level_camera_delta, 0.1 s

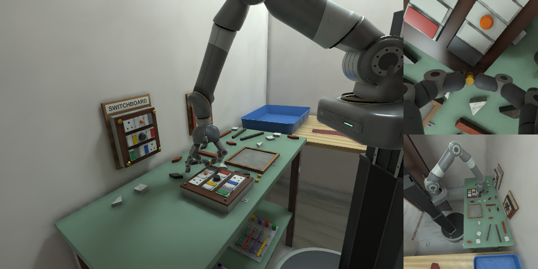R 5 412 801, 7 100 -2, -99 7 10, 10, tips 0 -19 157, 30 94 177, 0 14 159, -30 101 174. Base. Camera 1291, -2 33 94, 100 8 0

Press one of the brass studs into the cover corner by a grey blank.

R500500500500500500490t500506497i500500500m500491496r500500500 B500500500
